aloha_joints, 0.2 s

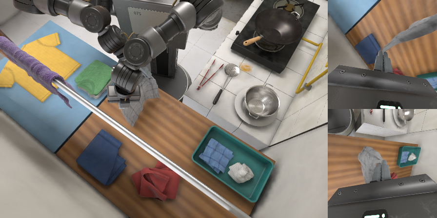R joints 130 16 -100 113 -40 24 -150, 421 55 1042, 3 54 -84, 5 84 54, 2. L joints 141 -3 -139 80 -22 51 -145, 581 -10 1042, 10 -25 -96, -36 89 -27, 2. Torso joints 576. Base. Camera 841 224 1751, -37 -9 -93, -22 98 -1
[2.453, -0.054, -2.419, 1.394, -0.391, 0.892, -2.523, 0.02, 2.274, 0.287, -1.747, 1.980, -0.699, 0.417, -2.625, 0.02, 0.576, 0.000, 0.000, 0.000]

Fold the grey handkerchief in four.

[2.408, 0.008, -2.375, 1.448, -0.463, 0.788, -2.554, 0.00, 2.221, 0.273, -1.760, 2.003, -0.673, 0.316, -2.607, 0.00, 0.577, 0.000, 0.000, 0.000]
